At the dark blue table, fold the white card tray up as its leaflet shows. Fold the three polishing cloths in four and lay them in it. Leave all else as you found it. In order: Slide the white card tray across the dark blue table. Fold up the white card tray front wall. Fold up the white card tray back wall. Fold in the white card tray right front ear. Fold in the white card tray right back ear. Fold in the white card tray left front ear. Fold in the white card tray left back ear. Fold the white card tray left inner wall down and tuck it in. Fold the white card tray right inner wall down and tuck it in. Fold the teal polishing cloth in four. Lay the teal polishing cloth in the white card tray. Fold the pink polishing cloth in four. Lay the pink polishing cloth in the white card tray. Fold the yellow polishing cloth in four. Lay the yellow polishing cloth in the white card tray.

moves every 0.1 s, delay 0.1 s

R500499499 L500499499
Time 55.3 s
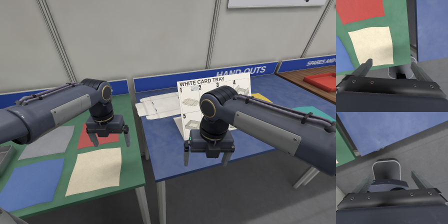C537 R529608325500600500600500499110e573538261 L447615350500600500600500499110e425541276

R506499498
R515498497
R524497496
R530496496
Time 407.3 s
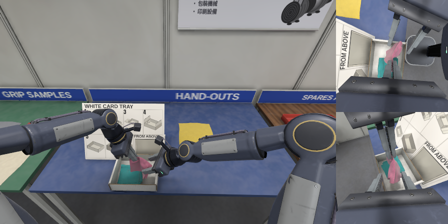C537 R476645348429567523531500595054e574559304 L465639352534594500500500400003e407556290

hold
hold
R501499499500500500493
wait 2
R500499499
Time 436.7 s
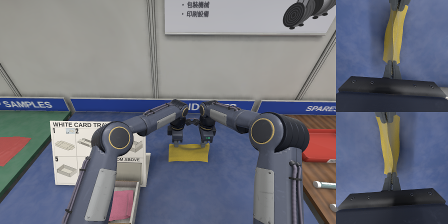C537 R544655383500600500501500600002e563565313 L511655384500600500499500400002e460581325

R502493502500488500500 L503493488500489500500
R501497504500486500500 L503497487500486500500
R500499504500485500500 L503498487500485500500
R500499505500485500500 L503499487500485500500
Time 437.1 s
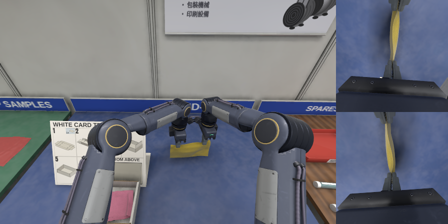C537 R545652384500600499485501599002e564565313 L512652379500600500514500401002e460576323

R500499504500485500500 L504499487500485500500
R499499504501485500500 L505499487500485500500
R499499504501486500500 L505499488500486500500
R498499503500487500500 L505499489500486500500
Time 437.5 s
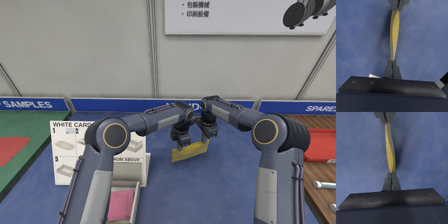C537 R545651386500600500463500593002e565567315 L514652374500600500536500407002e460573320

R498499503500487500500 L505499490500486500500
R498499503500487500500 L505499490500488500500
R498499502500488500500 L505499491500489500500
R497499502501490500500 L505499492500489500500e501500499
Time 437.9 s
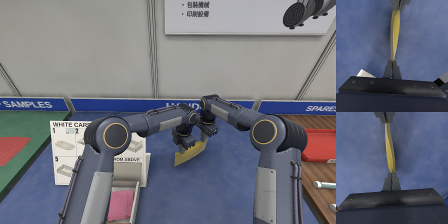C537 R545651388500600499445501584002e565569316 L516652370499600500554500416002e461570319

R497499501501490500500 L504499492500490500500
R497499501500491500500 L503499493500491500500
R498499501500492500500 L504499494500492500500
R498499501500493500500 L503499495500493500500
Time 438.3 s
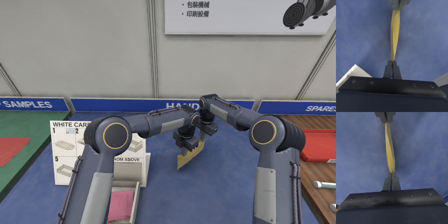C537 R544651389500600500434500575002e565570317 L518651367499600500566501425002e462569318

R498499500500494500500 L503499495500494500500
R498499500500495500500 L502499496500496499500
L502500497500497499500
R499499499500498500500 L500499498500498500500
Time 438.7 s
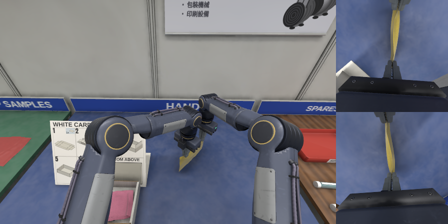C537 R543651390500600500427500568002e565570317 L520651365500600500572500431002e463568317

L500499498
hold
R499499499
hold
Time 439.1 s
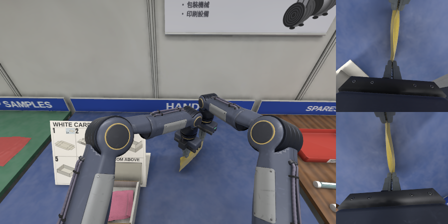C537 R543651390500600500426500567002e565571317 L520651365500600500573500432002e463568317

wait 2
R501501498501500500500 L501501498501499500500
R503503496502501501500 L502503496502499501500
R504505495503501502500 L503504495502500502500
R505505494503500502500 L504505494502500502500
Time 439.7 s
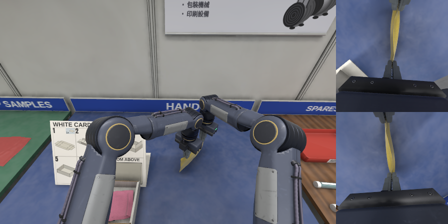C537 R544652389499600501427498568002e566570317 L521652364499600501574502433002e464568316

R506506494503500503500 L506506494503500503500
R506506493504500505500 L507506493505500505500
R507506492505500506500 L507506492505500506500
R507505491506500507500 L507506491506500507500
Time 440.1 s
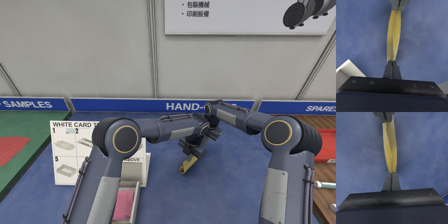C537 R547655387493600507427491568002e571568313 L524655362493600507573510433002e468567315

R508505491507500507500 L508506491507500507500
R509506491507500507500 L508506492507500507500
R508506491507500508500 L508507491507500508500
R508507492508500509500 L508507491508500509500
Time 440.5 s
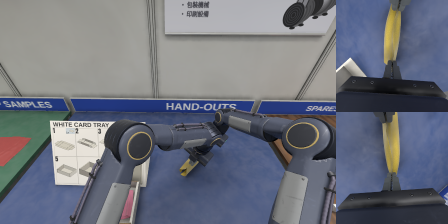C537 R550658383483597516429476566002e579565307 L527658359483597516572524434002e477567311

R509507491509500509500 L509507490509500509500
R509507490508499509500 L509507491509500509500
R508507491508499509500 L508508491508500509500
R508508491508500509500 L508508491508500509500
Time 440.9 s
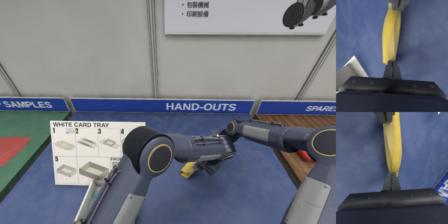C537 R554662380470591528433459562002e589565301 L531662355470591528567541438002e488569306

R508508491508500509500 L508508491508500508500
R508508491508500509500 L508508491508500508500
R508508492508500508500 L507508492508500508500
R507508492507500508500 L507508492507500508500
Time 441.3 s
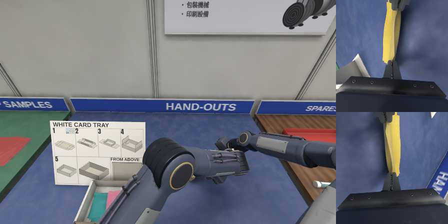C537 R558665376459583538439444556002e601569295 L535665352459583538561556444002e499573301

R507508492506500507500 L507508492506500508500
R507508492506500506500 L507507492506500507500
R507507492505500506500 L507507492506500505500
R506506492504500505500e523525485 L506507492505500504500
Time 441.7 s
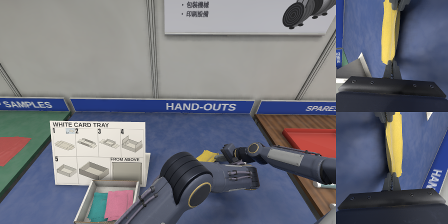C537 R561669373451574546445433550002e612578288 L538669348450574545554567450002e508580296

R505506493504500504500e521525485 L505507493503500504500
R505506494504500504500e517523487 L505506494503500504500
R504505495503500503500e514520488 L504505495503500503500
R503503496503500502500e511517490 L503503496503500502500
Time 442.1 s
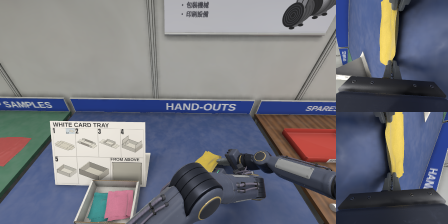C537 R564672371447569549450427547002e620588282 L541672346446569549550573454002e513585292

R502501497e506511494 L501501497
hold
hold
hold
R497498500499500501522 L498498500499500501522
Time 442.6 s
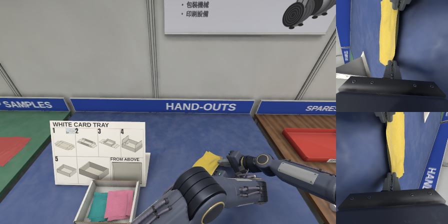C537 R565673370446567551450426545002e623592279 L542673345445567550550574455002e515587291

R496496502 L497496501
R495495502e501503501 L496495502
R496494502e501503501 L496494502
R497496501e501502500
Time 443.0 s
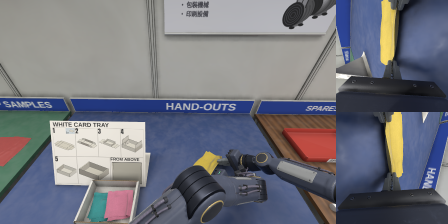C537 R564672371445567550451426546002e623592280 L541672346445567550549574454008e514587291

R499498499 L499498499
R502498496 L502497497
R505496494 L505496494
R506495493e505504490 L506496492
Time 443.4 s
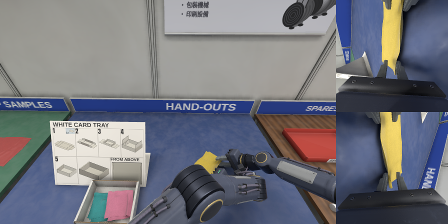C537 R564671371445567550451426546024e623592279 L541671346445567550549574454024e514586291

R507495492e506505488 L507495492
R506494492e504500489 L506494493500500499500
R505492494499500499503e500494494 L505493494499500499503
R503490496498500497500e496488498 L503490495498500498500
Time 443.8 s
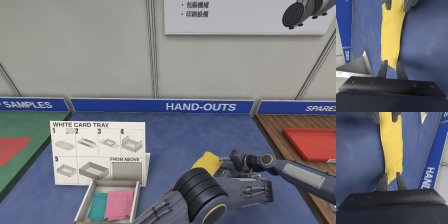C537 R567669368445567550451426546024e624592275 L544669343445567550549574454024e515586290

R501488497497500496504e493483501 L502488497497500496504
R500487498496500496500e491480503 L500487499496500496500
R500486499496500496505 L499486500496500496500
R499487499496501496500 L498487500496501495500
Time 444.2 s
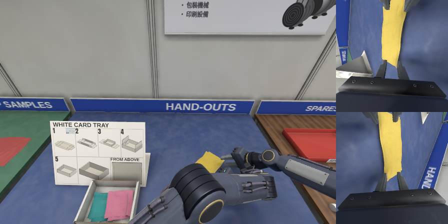C537 R568665367449572547448430549028e622585275 L545665342448572547552570451028e513582290

R499488498495502495500 L497488501496504494503
R499492497495505496500 L496493504497508495500
R499496496495509497500 L494496507497511495500
R499499495494511498500 L494499509497513494500
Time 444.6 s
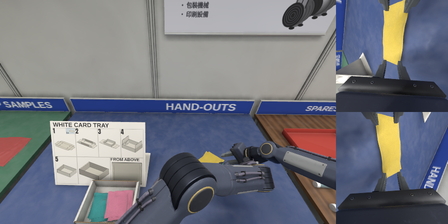C537 R568660366455578544445437555030e616576276 L545660343456578546554563444031e507575292

R498499495493511498503 L494499510497514494500
R498500494493511498500 L494500510496515494500
R497500494494512498500 L494500509496516494500
R497499494494513499500 L494500509496516494500
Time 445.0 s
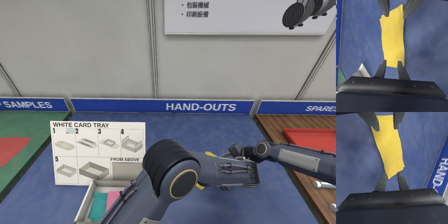C537 R568661364464583542454445569030e609567278 L543660348473583549546556431031e498567295

R497499494493513499500 L495500509496516494503
R497499495493513499500 L496500510496516494500
R495499495493512500500 L497499510495516495500
R495500494493512501500 L497499510495516495500e472500519
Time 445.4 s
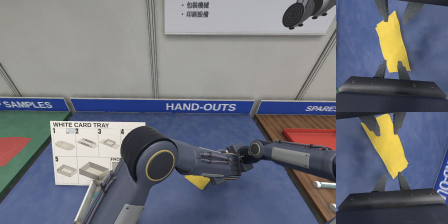C537 R567661362473587540468452582033e601559281 L541661352492588548532548418031e488562300

R495500494493513501500 L497500509495515495500
R494500495493513501500 L497500509494515496500
R493499495493513501503 L498500509493516496500
R494500496493513502500 L499500509494515496500
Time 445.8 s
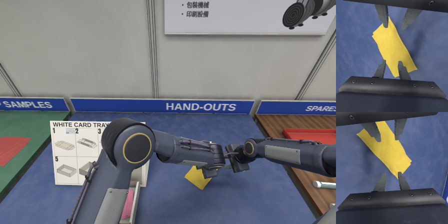C537 R565661360479591536486461591033e594555283 L540661356508591540514539409034e476563308

R493500496494513503500 L499500508494515496503
R493500496494513503500 L499500507494515497500
R492499497494512503504 L499500507494515497500
R493499498494512503500 L500500506494514497500
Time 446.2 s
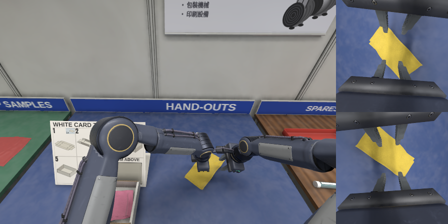C537 R562661359482593530506470595036e590554285 L540661360520594528495530405037e466567316

R493500497494512503500 L500500506493514497500
R493500497495512504500 L500499506494514498500
R492500498495512504500 L500500506494513498500
R493500499496512504500 L500500504494513499500
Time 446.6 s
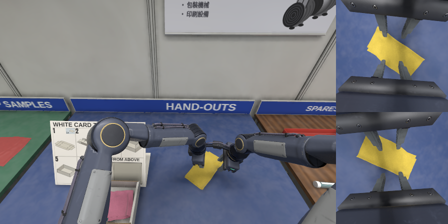C537 R560661358482595526524479595037e587553287 L540661363528595514475521405037e459576323

R492499499496511504500 L500500504494512499500
R493499499496511504500 L500499504494512499500
R493499499497511504500 L501500503495511499500
R493500499497510504500 L500500503495511500500
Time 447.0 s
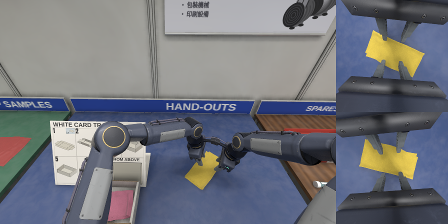C537 R557661358480595523542487590037e586553289 L541661366530595500458513410037e458584327

R493500499497509504503 L500500503495510500503
R494500500498509504500 L501500502495509500500
R494499500498509504500 L501500501496509501500
R494499500498509504500 L500499501496509501500
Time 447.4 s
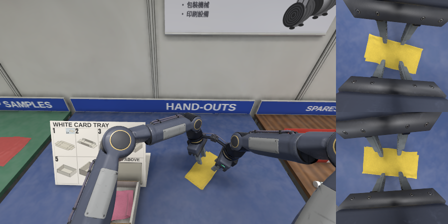C537 R554662358478595522555493583040e585553289 L541662367529595488445506417040e461591329

R495499500498508503500 L500499501496509501500
R495500500498507503500 L500499502497508500500
R496500500499507503500 L500500501497506500500
R497499500 L500500500498504500500
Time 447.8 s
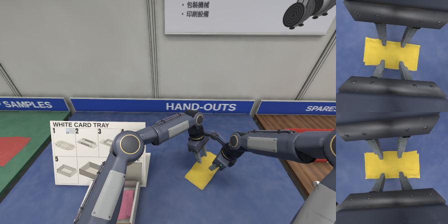C537 R552662359475594522565499576040e584553290 L542662368526594479435501424040e467596330

hold
R499499499500500500500
R499499499 L498499499
R499500499 L498500499
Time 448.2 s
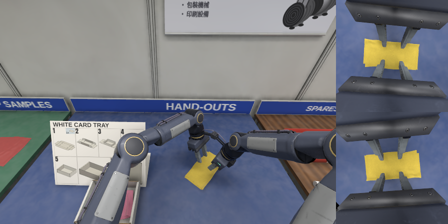C537 R552662359475594523568500574040e584553290 L542662368525594476432499427040e469598330

R499503500 L498503499501499500500
R499507499 L498507500
R500512499 L498511500501500500500
R500516499500501500500 L498516500501501500500
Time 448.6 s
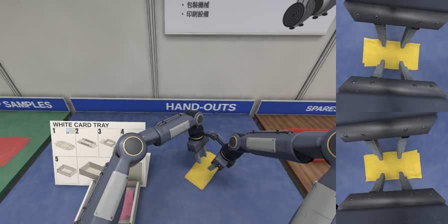C537 R552663359475594523568500574040e584554291 L542664368525594477433500426040e469598330

R499518499 L499518500
R499518499500501500500 L499518501500501500500
R500514499 L499514500500501500500
R500510499501501500500 L499510500500501500500
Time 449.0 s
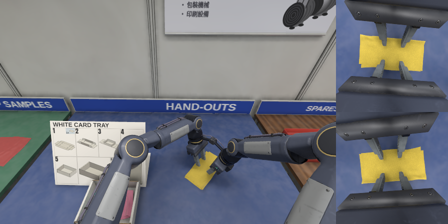C537 R552671359475594523569501573040e584557296 L541671369525594477432500427040e469602331

R499504499
L499501499
hold
hold
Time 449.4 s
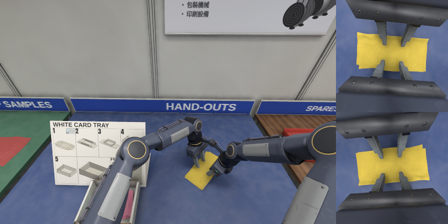C537 R552674359475594524569500572040e585559298 L541674369524594477431500428040e470604331

R499500500
R499501500 L499501498
R499501499 L500502498
R499501499 L500502498
R498502500 L500502498
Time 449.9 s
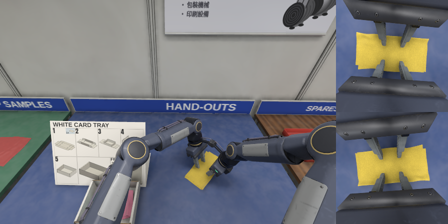C537 R552674359475594524569500572040e585559298 L541675369524594477431500428040e470604331

R498502500 L500503498
R498502500500500500495 L500503499500500500495
R499502500 L500503498
R499502500
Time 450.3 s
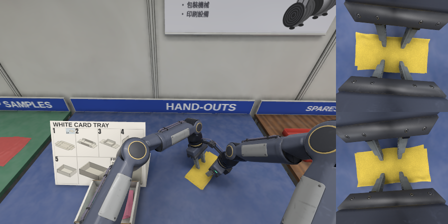C537 R551676359475594524569500572040e585560299 L542676369524594477431500428040e470605331

hold
R499502499 L499502499
hold
R499502499500500500497 L499503498500500500497
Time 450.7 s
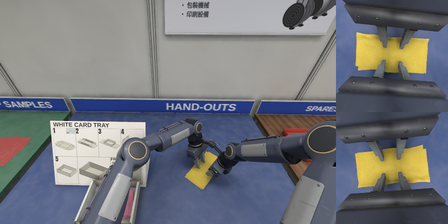C537 R551676360475594524569500572035e584560300 L542676369524594477431500428035e470605331

hold
hold
L499502499
R499501499499500500495 L499502499500500500495
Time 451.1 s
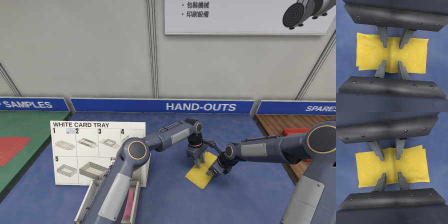C537 R551676360475594524569500572033e584560300 L542676369525594477431500428033e470605331

hold
R499502499
hold
R499502498500500500495 L499503498500500500495
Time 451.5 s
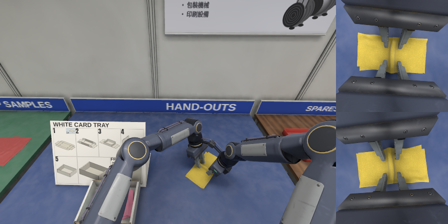C537 R551676360475594523569501572028e584560300 L542676369525594477431500428028e470605331

hold
L499502499
hold
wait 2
R499502498500500500494 L499502499500500501494
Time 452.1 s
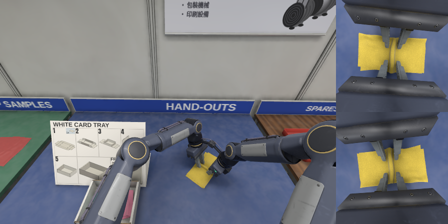C537 R551676360475594524569500572023e584560300 L542676369525594477431500428023e470605331

hold
hold
R499502498499500500491 L499503498
hold
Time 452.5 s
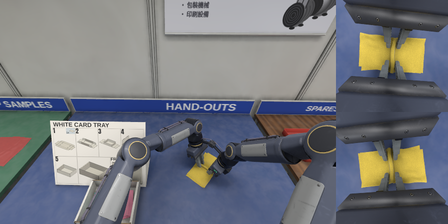C537 R551676360475594524569500572011e584560300 L542676369524594477431500427017e470605331

R499502499500500500508
L499502499
hold
L499503498
hold
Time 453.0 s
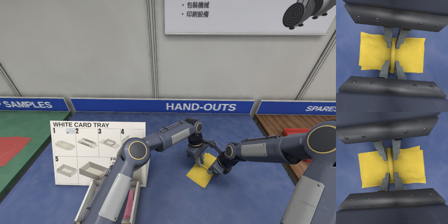C537 R551676360475594524569500572018e584560300 L542676369524594477431500427017e470605331

R499502498500500500493 L499503499500500500494
hold
L499502498
hold
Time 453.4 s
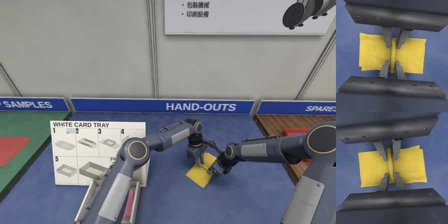C537 R551676360475594524569500572014e584560300 L542676369524594477431500427017e470605331

hold
R500502499 L499503499
R500502499499500499496 L499503499500500500496
hold
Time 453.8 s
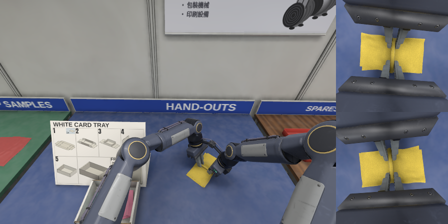C537 R551676360475594524569500572009e585560300 L542676369524594477431500427009e470605331

R499502498500500500497 L499503499500500500497
hold
R499502499500500500497 L500503499500501500497
hold
